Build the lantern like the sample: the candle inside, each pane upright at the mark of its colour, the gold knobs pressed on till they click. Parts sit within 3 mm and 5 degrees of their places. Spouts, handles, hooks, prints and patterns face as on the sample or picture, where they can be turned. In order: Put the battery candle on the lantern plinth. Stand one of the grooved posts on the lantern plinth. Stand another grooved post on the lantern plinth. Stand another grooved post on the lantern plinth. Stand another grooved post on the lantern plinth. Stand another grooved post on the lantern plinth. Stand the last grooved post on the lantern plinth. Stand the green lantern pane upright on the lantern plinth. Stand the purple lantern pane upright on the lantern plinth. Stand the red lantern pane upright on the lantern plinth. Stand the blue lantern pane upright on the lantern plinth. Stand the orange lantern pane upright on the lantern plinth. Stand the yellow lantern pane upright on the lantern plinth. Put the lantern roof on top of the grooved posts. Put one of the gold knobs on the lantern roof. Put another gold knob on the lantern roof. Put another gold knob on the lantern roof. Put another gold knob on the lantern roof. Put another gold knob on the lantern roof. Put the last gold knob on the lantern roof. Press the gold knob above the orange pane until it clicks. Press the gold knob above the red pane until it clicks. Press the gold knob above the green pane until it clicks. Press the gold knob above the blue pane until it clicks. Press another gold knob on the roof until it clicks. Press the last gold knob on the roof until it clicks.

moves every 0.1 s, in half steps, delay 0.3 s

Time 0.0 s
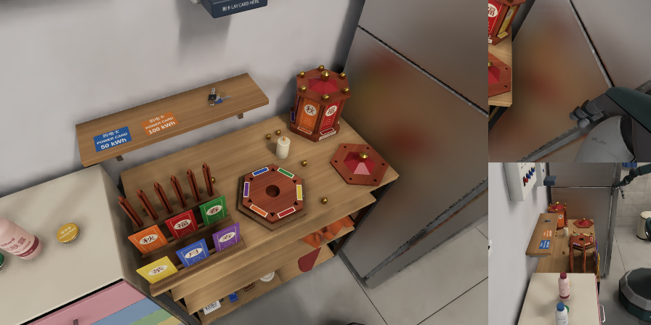C553 R635619323501600500528500596096t515488623i521606624m504606625e606541214

hold
R500494500
R500480500e500482500
R500464500e500464500
R500452500e500454500
R500448500e499456499
R500450500e499456499
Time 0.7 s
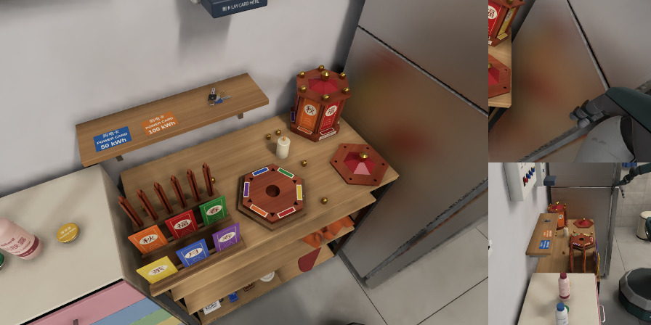C553 R635616323501600500528500596096t515488623i521606624m504606625e606540213

R500462500e501456501
R500478500e501462504
hold
hold
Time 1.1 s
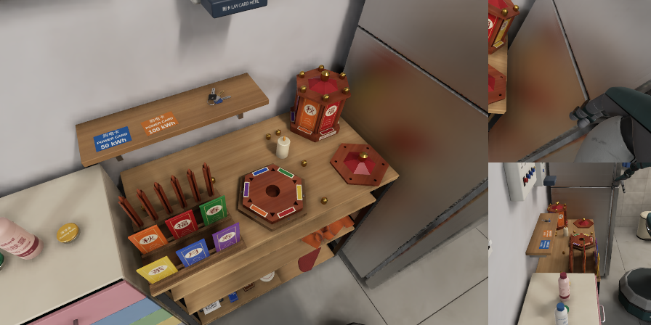C553 R635606323501600500528500596096t515488623i521606624m504606625e606531213

hold
hold
hold
B501500503
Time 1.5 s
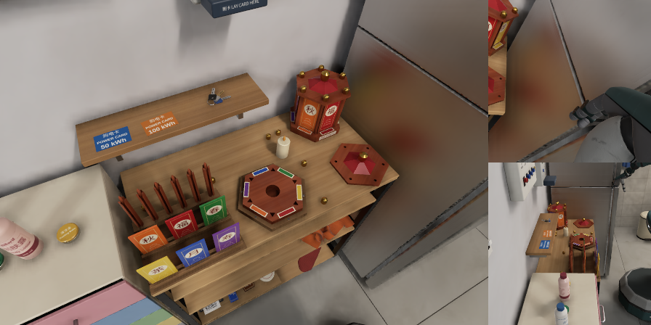C553 R635604323501600500528500596096t515488623i521606624m504606625e606526214

B503500509
B506500519
B509500529
B512500539
B515501548
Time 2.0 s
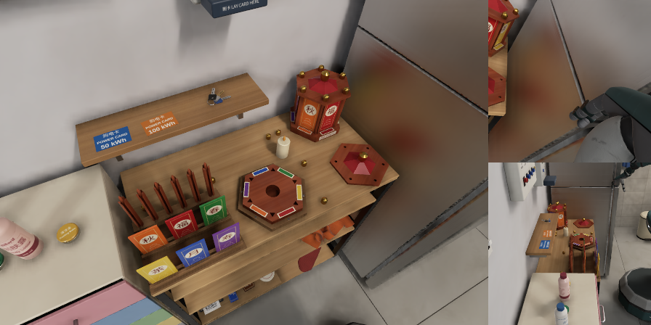C553 R634604324501600500527500596096t515488623i521606624m504606625e606526214

R499500501 B517501556
B519501562
B521501568
B523502575
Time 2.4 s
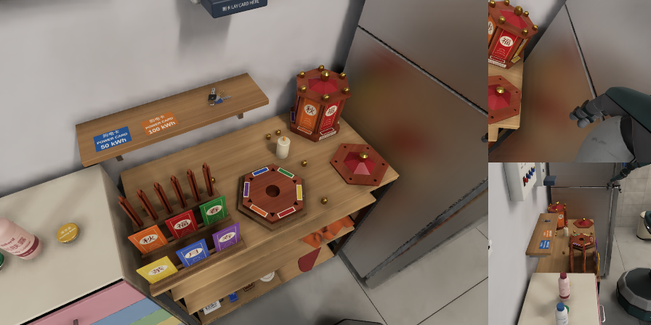C553 R620604330501600500517500599096t515488623i521606624m504606625e604526217

B525502579
B526502581
B526502582
R499500499 B527502585
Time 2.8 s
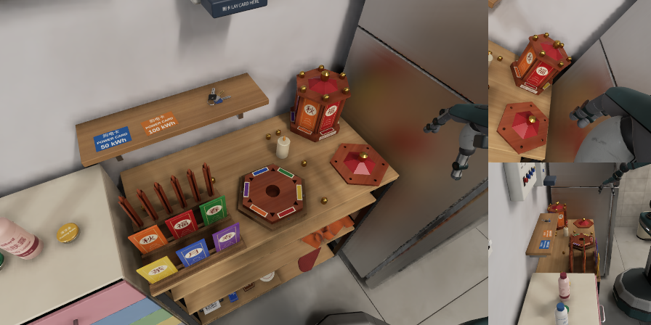C553 R595604336501600500497500600096t515488623i521606624m504606625e601526223

B527502585
B526502583
B525502581
B524502576
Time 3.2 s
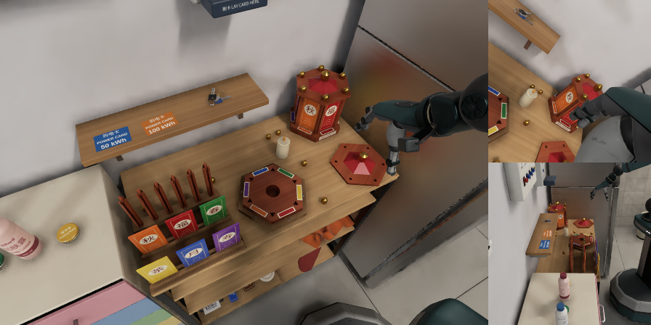C553 R562604338501600500473500596096t515488623i521606624m504606625e595526229

B522502571
B520502565
B519502559
B517501551
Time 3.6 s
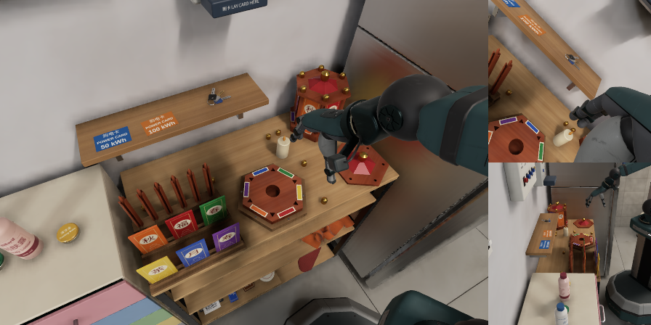C553 R530604331501600500451500587096t515488623i521606624m504606625e587526233

R499500501 B514501542
B510501535
B507501526
B505501516
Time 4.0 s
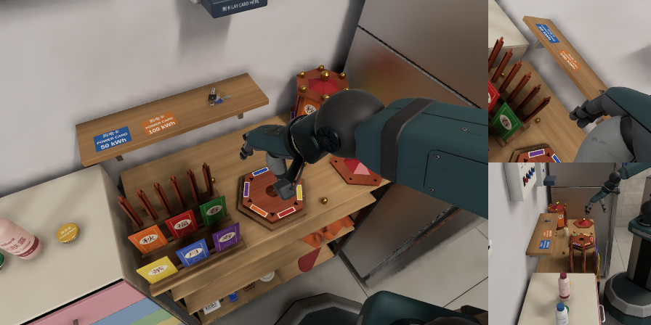C553 R507604322501600500437500577096t515488623i521606624m504606625e582526235

R501500501
R501500501
hold
hold
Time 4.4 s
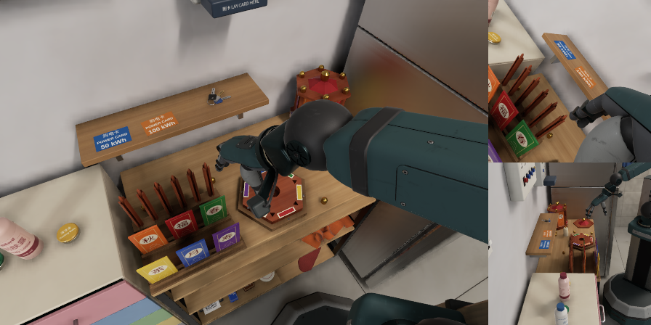C553 R498604316501600500431500572096t515488623i521606624m504606625e579526236

hold
R511502517500506500500t500506501i500494501m500493500 B500500500
R526504536499514499500t500512501i500488501m500488500
R539506559499520499500t500513501i500486501m500488500
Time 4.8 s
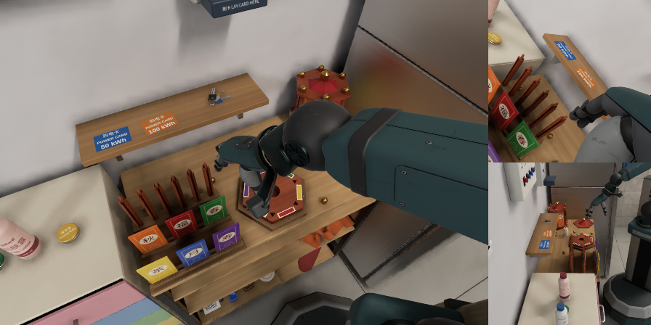C553 R498604316501600500431500572096t515488623i521606624m504606625e579526236

R548506571497524497500t500512500i500489500m500488500
R553506576496526498500t500511500i500490500m500488500
R550506574499524499500t500513500i500492500m500495500
R544506561499518499500t500504500i500497500m500497500
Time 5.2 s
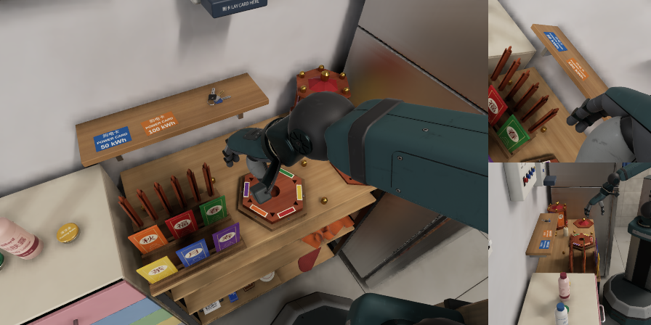C553 R503605323501600499437501578080t515499624i521593626m504595625e576526237

R533504543500512500500t501515498i500491499m500494499
R519502523500506500500t500498500i500500499m500498500
R510500510i500502500
hold
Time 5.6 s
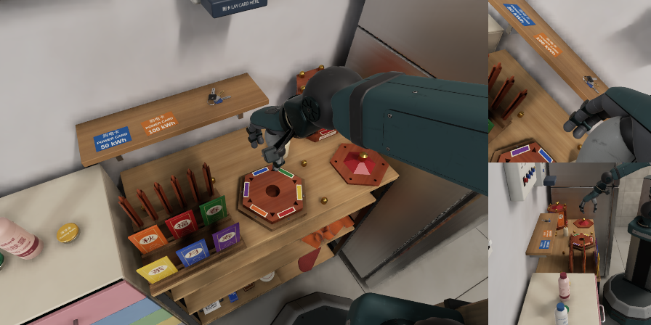C553 R512606337501600497450504587058t515512625i521583626m504586625e571525242

R503500500500500500500
R503504503
R505516520500504500500
R510532543500508500500
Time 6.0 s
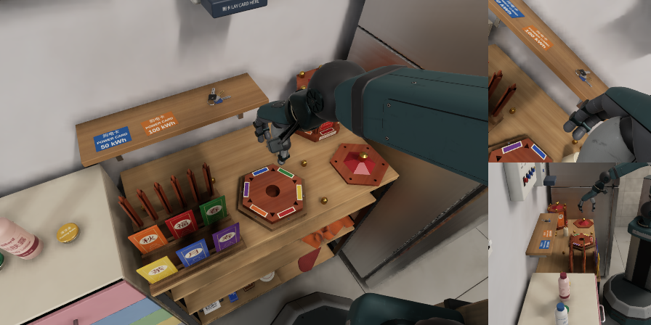C553 R514606340502600497453504588057t515511624i521583625m504584625e570525244

R515548568501512501500
R522558584503514500500
R524560593503514500500
R527562593503514500500
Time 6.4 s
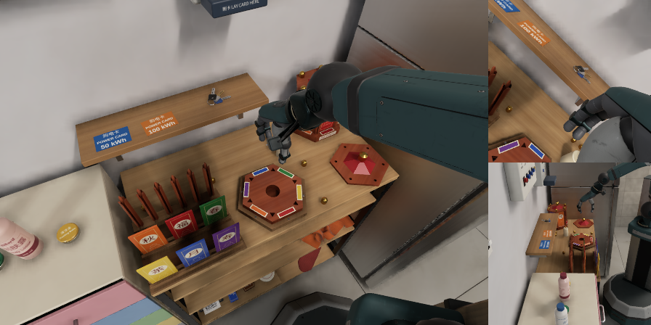C553 R515609344502600496456504590058t515510625i521583625m504584625e568524248

R527566593503512500500
R529568591504512502500
R530570590504512502500
R532572586504510502500
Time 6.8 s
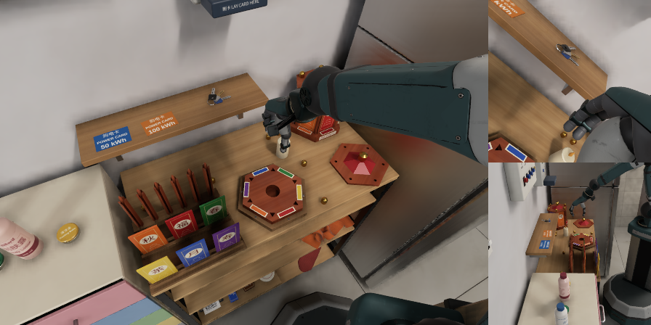C553 R519622362501600497465503593058t515510625i521583625m504584625e561526265

R530574579503510500500
R528574573503508500500
R521560557503506500500
R516544540503504500500
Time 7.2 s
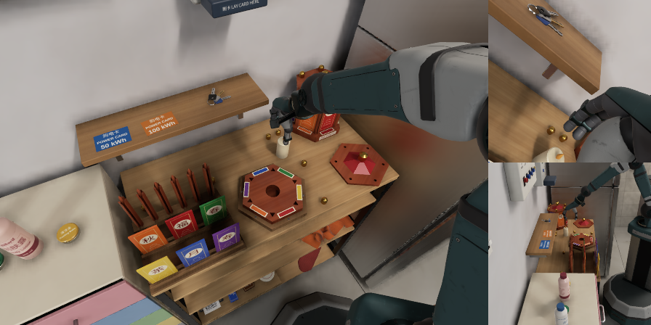C553 R525636380500600498472502596058t515510625i521583625m504584625e557533284

R511524520
hold
hold
R500498500
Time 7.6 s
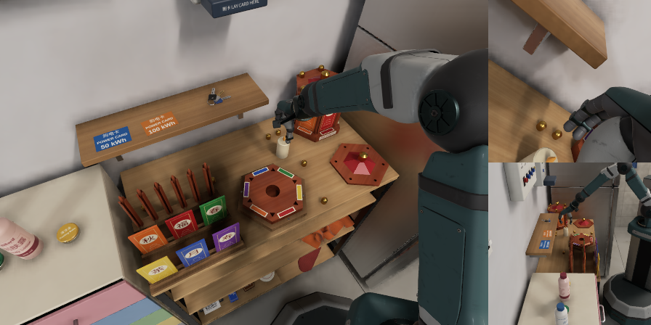C553 R529649392500600499477501597058t515510625i521583625m504584625e555541298

hold
hold
R500518500
R500538500
R499550499
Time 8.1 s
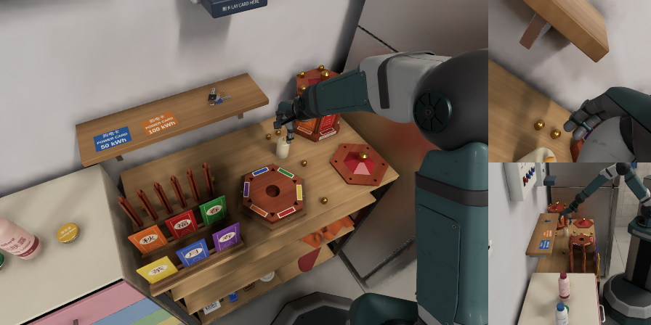C553 R530650393500600500477500597058t515510625i521583625m504584625e555542299

R499550499
R500548497
R501540499
R500524500
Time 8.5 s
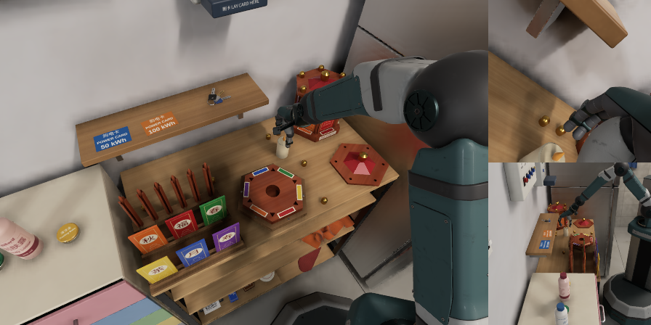C553 R530656393500600500477500597058t515510625i521583625m504584625e555544302

hold
hold
hold
hold
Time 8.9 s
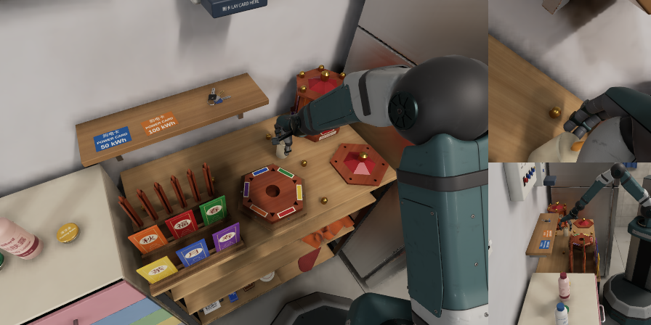C553 R530665392500600500477500597058t515510625i521583625m504584625e554548306

Rt500505500i500495500m500495500
hold
Rt500505500i500495500m500495500
Rt500504500i500495500m500495500
Rt500504500i500495500m500495500
Rt500504500i500495500m500495500
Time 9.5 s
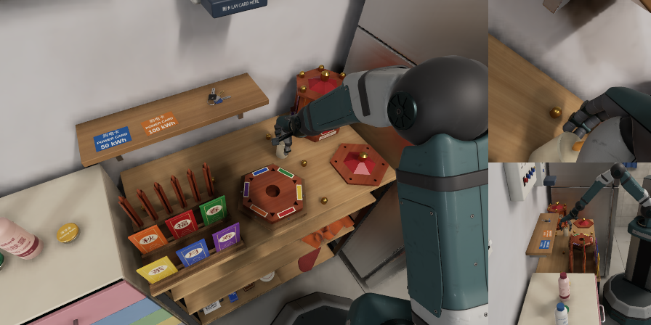C553 R530665393500600500477500597051t515514625i521580625m504580625e554548306

Rt500504500i500495500m500495500
Rt500504500i500495500m500495500
Rt500504500i500495500m500495500
Rt500501500i500499500m500499500
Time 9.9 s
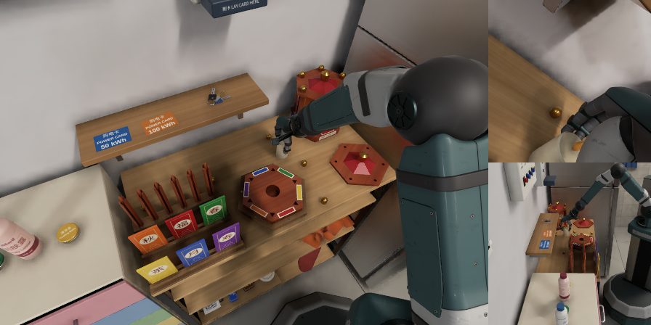C553 R530664393500600500477500597041t515518625i521574625m504574625e554548306

Rt500507499i500497499m500499499
Rt501512497i500494498m500498498
Rt501514497i500492498m500496498
hold
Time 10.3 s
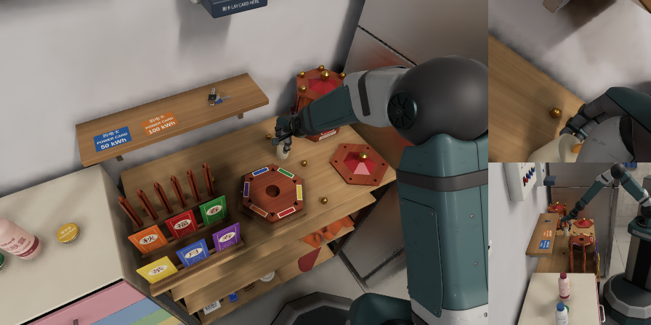C553 R530664393500600500477500597036t515520625i521570626m504571626e554548306

Ri499491498m500494499
hold
hold
R499486496
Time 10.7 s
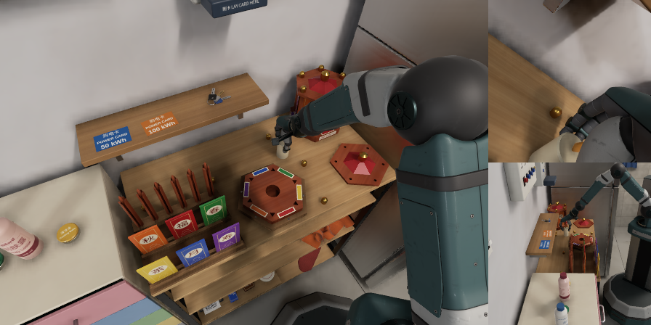C553 R530665392500600500477500597033t516522624i521570625m504571625e554548306

R497470489
R492456471500498500500
R484448451500494500500
R477446429500492500500
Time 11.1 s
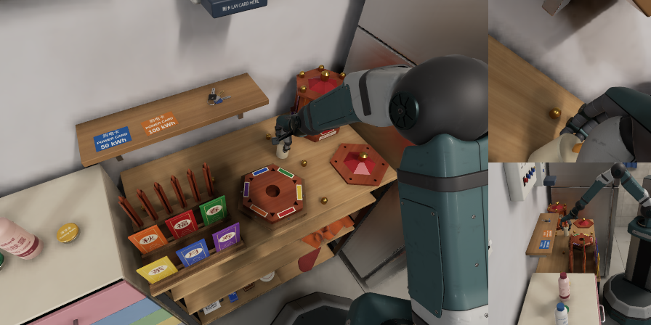C553 R529663392500600500477500597033t516522624i521569625m504570625e554548305

R471446411500490500500
R470458399500488500500
R472474395499486499500
R474500400497488500500
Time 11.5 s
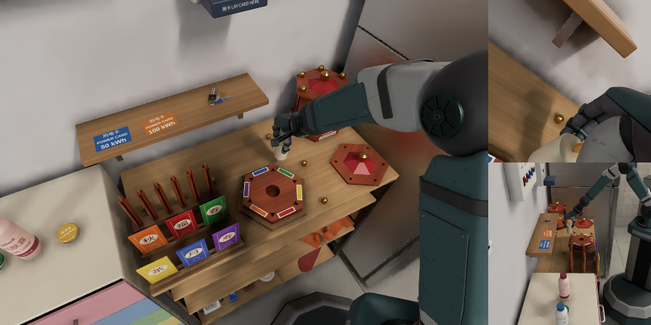C553 R526652381500600500473500596033t516522624i521569625m504570625e554539295

R477520412497490500500
R483534433497492500500
R491536456500494500500
R496524479t500513497
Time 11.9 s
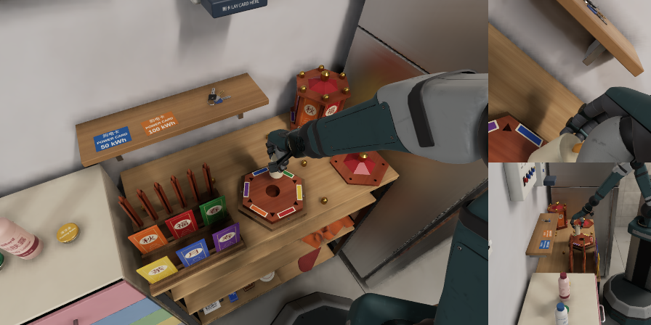C553 R521649360500600500465500594033t516522624i521569625m504570625e556531280

hold
hold
hold
hold
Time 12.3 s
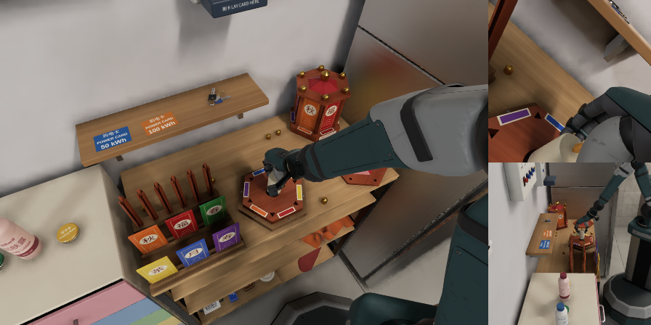C553 R520655352500600500461499592033t515522624i521569625m504570625e554531279

R497504500499498499500
R497510500
R496512501
R496512501500498500500
R497512500
R500512500
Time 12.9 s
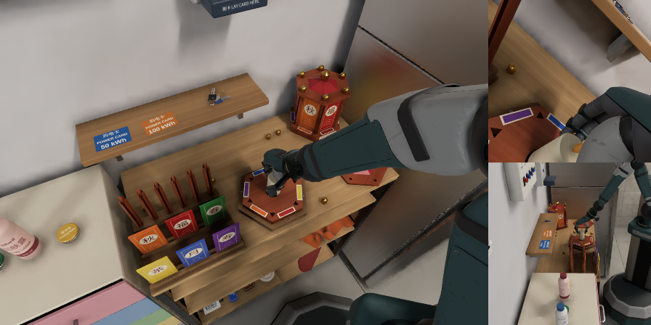C553 R519655352501600500461501592033t515522624i521569625m504570625e554531280

R500512500
R500510500
R500510500
R500512500
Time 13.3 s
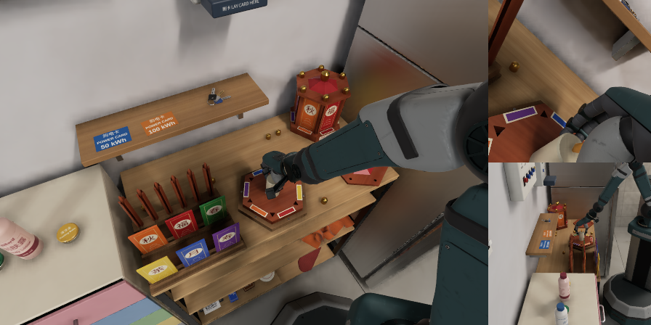C553 R519658352501600500460501592033t515522624i521569625m504570625e553532282

R500512500
R500510500
hold
hold
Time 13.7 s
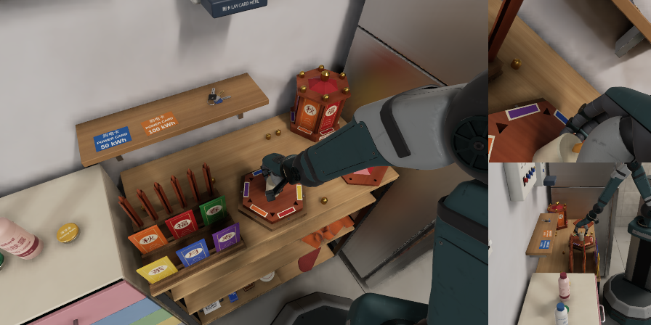C553 R519661352501600500460501592033t515522624i521569625m504570625e552533284

Rt500512498i500493499m501496499
R500502500500500500500t500505499i500497499m500498499
Rt500499500i500501500m500501500
Rt500498500i500503500m500503500
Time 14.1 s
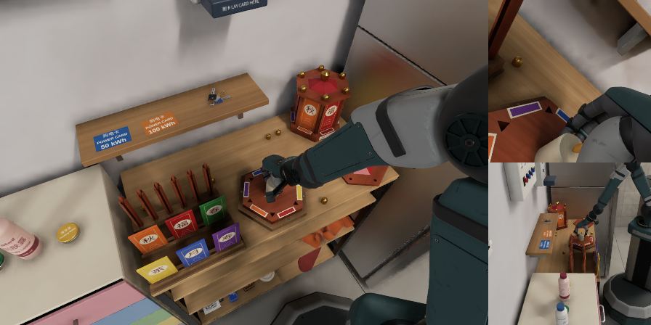C553 R519662352501600500460500592033t515521624i521569625m504570625e551534285

Rt500496500i500505500m500505500
R500500500t500493500i500509500m500508500
Rt500495500i500507500m500506500
hold
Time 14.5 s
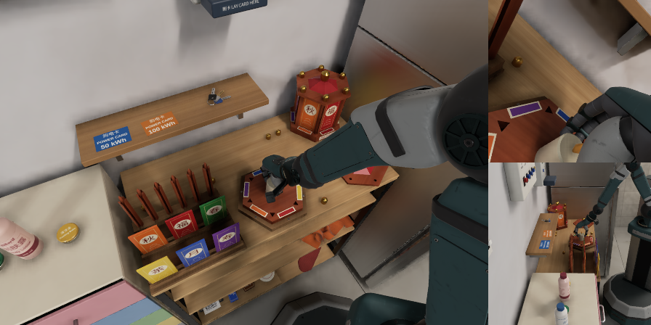C553 R519662352501600500460500592037t515520624i521571625m504572625e551534285

Ri500501500
hold
hold
R500482500
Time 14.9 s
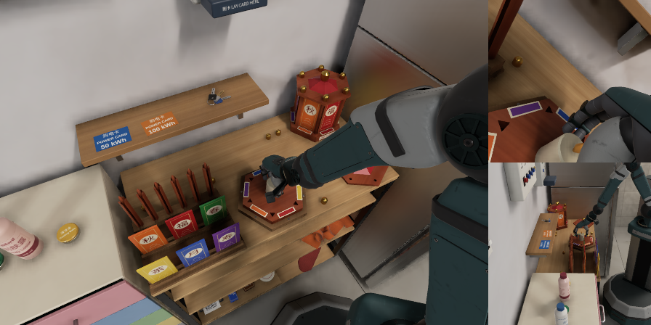C553 R519662352501600500460500592050t515514624i521579625m504579625e551534285

R500460500
R500440500
R500432500
R490426501493500498500
R476422501486500497500
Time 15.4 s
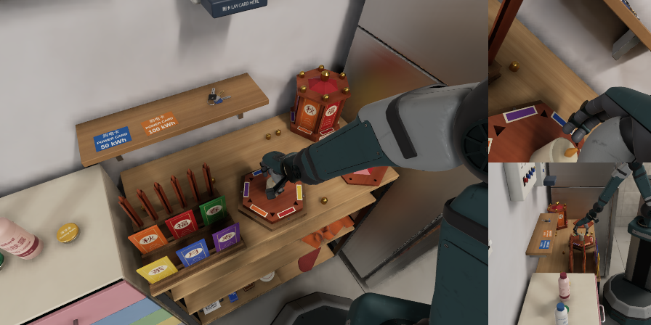C553 R519657352501600500460500592050t515514624i521579625m504579625e553532282

R457420504476498495500t500501500
R442418505468498492500
R433420508464500488500
R429430507462500486500
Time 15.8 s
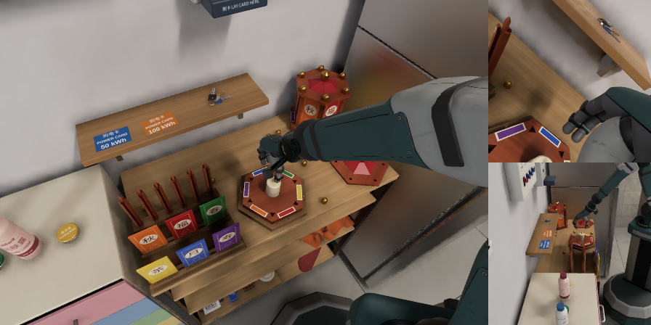C553 R516641352502600493460507591050t515514624i521579625m504579625e557528272

R424444501464500485500
R414458493464498482500
R403476487467496482500
R396492483471494481500
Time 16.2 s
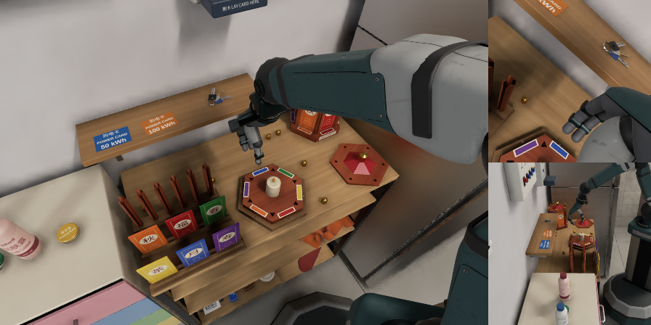C553 R502625353510594469461533586050t515515624i521579625m504579625e553530274

R410504481478492485500
R433510484488492490500
R462508489
hold
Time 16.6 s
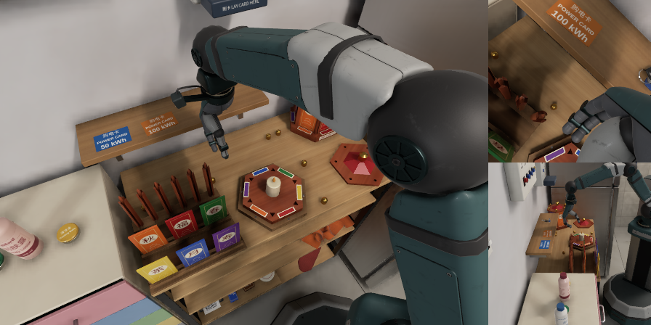C553 R483620350523583449464556574050t515515624i521579625m504579625e539539286

R499500499500500500500
hold
hold
Rt508504501i500506500m500502501
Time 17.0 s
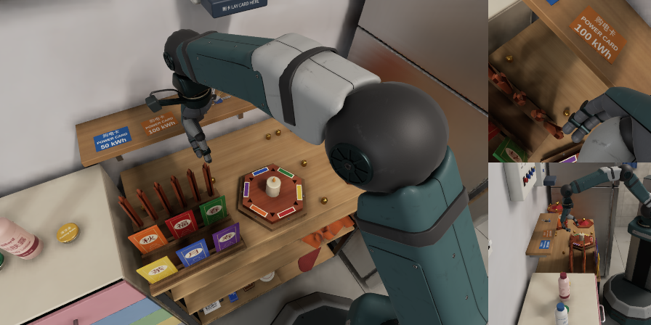C553 R476622348527580446464560571050t515515624i521579625m504579625e532544290

Rt534520497i501519499m500515502
Rt551543483i503542488m500539499
Rt544561466i505552476m500558486
Rt512566456i504540476m500553476
Rt488549465
